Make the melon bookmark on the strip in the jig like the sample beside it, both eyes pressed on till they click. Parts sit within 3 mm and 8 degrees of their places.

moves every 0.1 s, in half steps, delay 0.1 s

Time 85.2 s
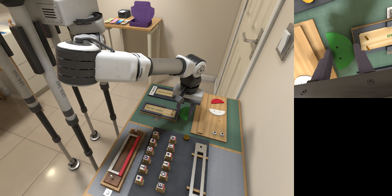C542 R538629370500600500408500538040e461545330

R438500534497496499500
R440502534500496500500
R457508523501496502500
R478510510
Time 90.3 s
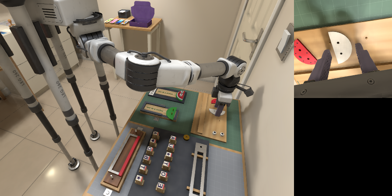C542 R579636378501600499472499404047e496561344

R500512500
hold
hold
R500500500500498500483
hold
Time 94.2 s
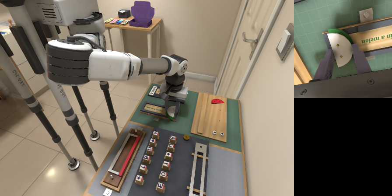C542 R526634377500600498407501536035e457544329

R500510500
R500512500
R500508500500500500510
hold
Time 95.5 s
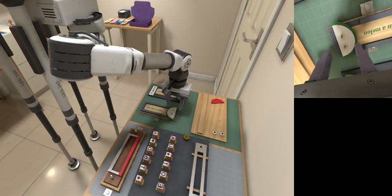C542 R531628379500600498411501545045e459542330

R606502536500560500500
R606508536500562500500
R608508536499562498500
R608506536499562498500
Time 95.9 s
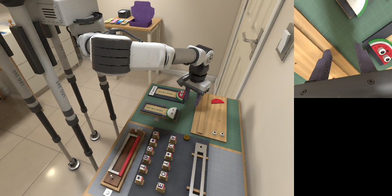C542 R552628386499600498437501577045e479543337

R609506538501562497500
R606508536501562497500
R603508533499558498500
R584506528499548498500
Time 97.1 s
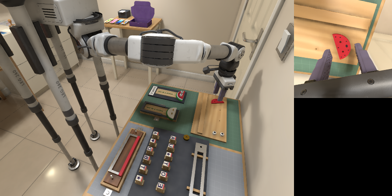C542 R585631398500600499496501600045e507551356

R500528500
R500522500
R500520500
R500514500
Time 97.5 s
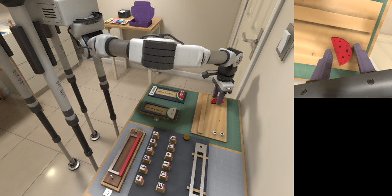C542 R585637398500600499496501600042e508554357

hold
hold
R500500500500502500484
hold
hold
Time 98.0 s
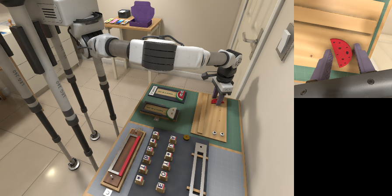C542 R585638398501600499497501600042e508555357

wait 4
R500500500500500500494
hold
hold
R500476500
R495452498500496500500
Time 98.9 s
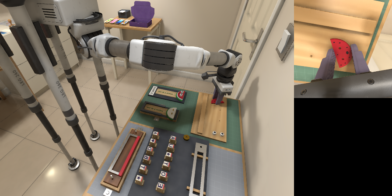C542 R585638398501600499497501600031e508555357

R469444486500480500500
R437458475500464500500
R410478466500450500500
R398492464501442502500
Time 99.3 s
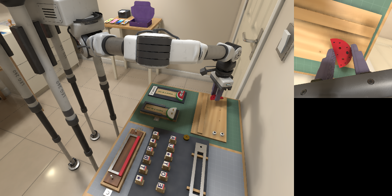C542 R579629395501600499485501599031e502548352

R391502462501438502500
R393502460503438501500
R391502460501438502500
R393502460501438502500
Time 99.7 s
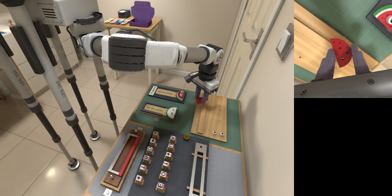C542 R558628388501600499446501584031e485545340

R393504462500438500500
R396504463500440500500
R409504469501450502500
R430504473501460502500
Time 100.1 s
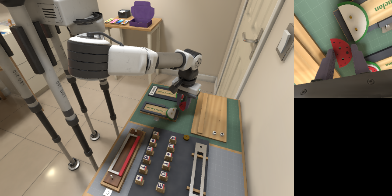C542 R536629379501600499416501554031e465543331

R459508483501476502500
R480512493500488500500
hold
hold
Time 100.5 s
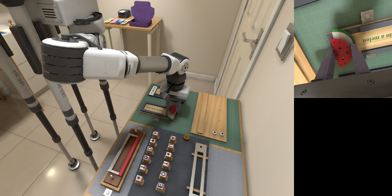C542 R526631376500600500407500536031e454543329

hold
hold
R500502500
R499504498
R499508498
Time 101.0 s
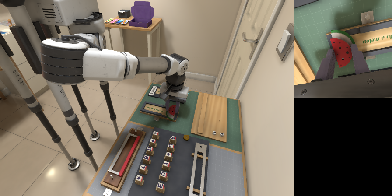C542 R526631376500600499407501536031e454543329

R499508498
R500508500
R501508502
R501508502
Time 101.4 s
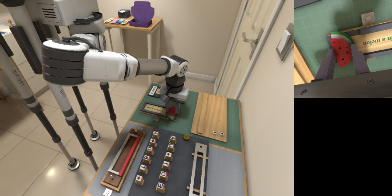C542 R526633375500600499407501536031e454544329

R500508500
R500508500
R500508500500500500510
hold
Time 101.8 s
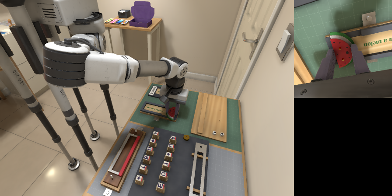C542 R526635375501600500407501536031e455545329

hold
hold
hold
hold
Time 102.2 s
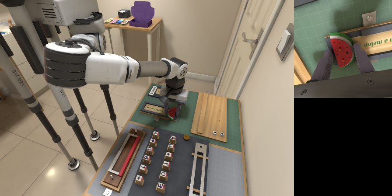C542 R526635375500600499407501536041e455545329

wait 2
R504478499500502500500
R510458492500506500487
R537456473500520500500
R566474453500536500500
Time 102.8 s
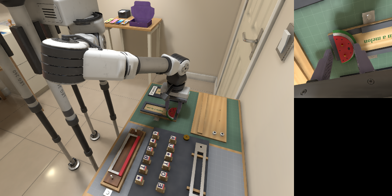C542 R527630374501600499408501539041e454543329

R587492441500546500500
R590504440498550501500
R592508437498552501500
R592508437498552501500
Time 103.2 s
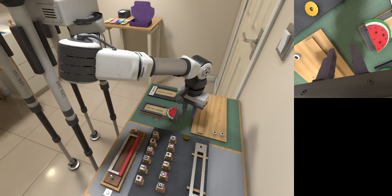C542 R544628363500600499425500566028e462544330

R592510437499550498500
R587510441499548498500
R569508450497538499500
R550504464498528501500
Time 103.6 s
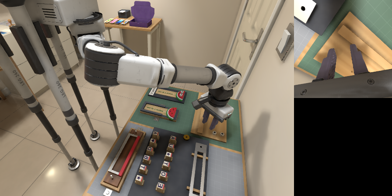C542 R562629351500600500452500588028e474548333

R527502481
R510502494499506498500
hold
hold
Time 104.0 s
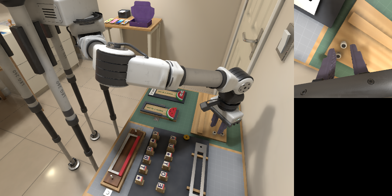C542 R567630348500600499460501592028e480550335

hold
R500514500500500500497
R501526502
R501530502
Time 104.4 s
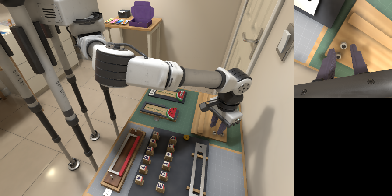C542 R567631348500600499460501592028e479551335

R501524502
R498522501
R498520501
R500512500
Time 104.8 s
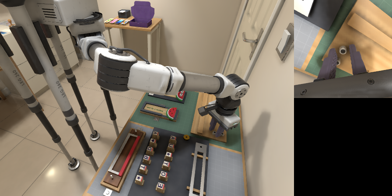C542 R567636348500600499460501592025e480553335

hold
R500500500
R500500500500500500484
hold
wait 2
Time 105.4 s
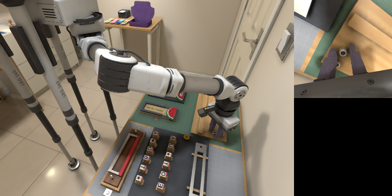C542 R567637348500600499460501592025e481554335

hold
hold
hold
R500500500500500500496
R500500500500500500504
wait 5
R500476500
R495454504500496500500
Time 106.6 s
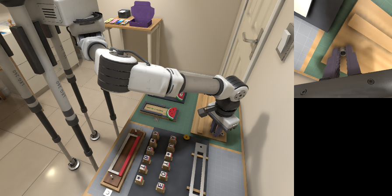C542 R567637348500600499460501592013e481554335

R476444520500484500500
R449456539500470500500
R428476558500458500500
R418492566501452502500
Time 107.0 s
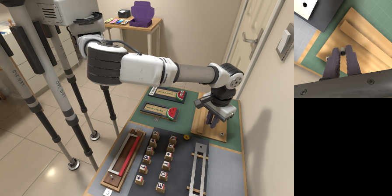C542 R560628353501600499448502585013e476548334

R412502572501450502500
R412504572503448501500
R411504570503448501500
R414502567503450501500
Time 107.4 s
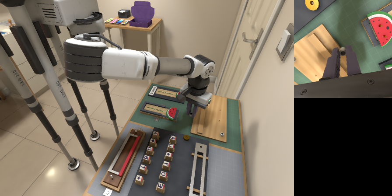C542 R543628367501600499421501562013e465544331

R426504558500458500500
R443506547500466500500
R466510528501480502500
R485512512501490502500
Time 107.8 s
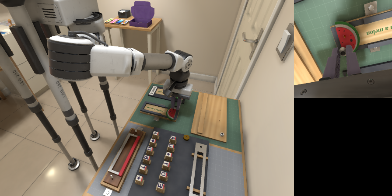C542 R529629378501600499407501538013e458542330

hold
hold
R500500500
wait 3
R500502500500502500500
R500506500
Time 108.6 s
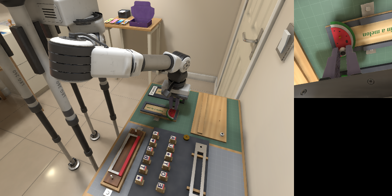C542 R528630379500600499407500536013e458542330

R500510500500502500500
R500510500
R500510500
R500508500
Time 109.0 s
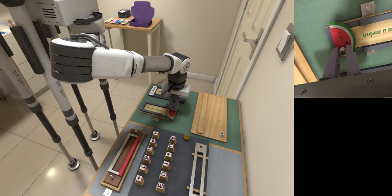C542 R528632379500600499407500537013e459543330

hold
hold
R500500500500500500510
R500500500500500500509
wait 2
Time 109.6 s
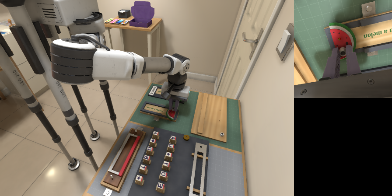C542 R528633379500600499407500537013e459544330

hold
R500496500
R500490500
R500486500
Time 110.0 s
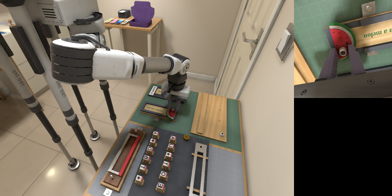C542 R528633379500600499407500537022e459544330

R500486500
hold
hold
hold
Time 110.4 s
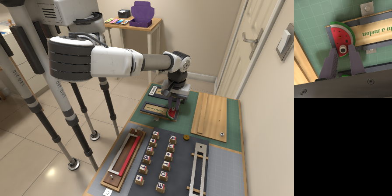C542 R528630379500600499407500537022e458542330

R500500500500500500478
hold
hold
hold
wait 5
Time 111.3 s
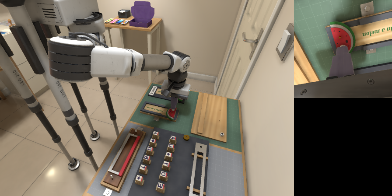C542 R528630379500600499407500537000e458542330

hold
R500504500
R500508500
R500512500
R500514500
R500520500
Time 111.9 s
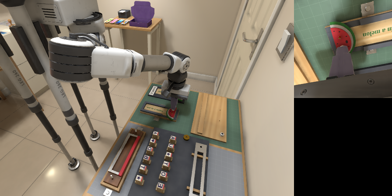C542 R528631379500600499407501537000e458543330

R500526500
R500526500
hold
hold
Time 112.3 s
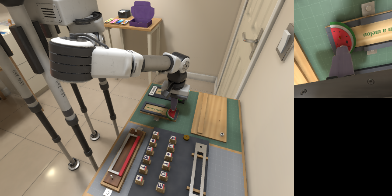C542 R528631379501600499407501537000e459543330

R499504498
R504484494503500501528
R526470479
R552462463500500500500
R574480448
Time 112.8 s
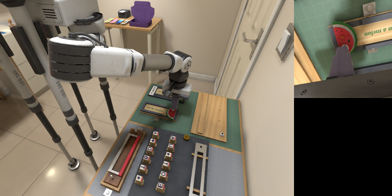C542 R530629377500600500407500537000e458542330

R584500440
R587510437
R587508437
R587510437
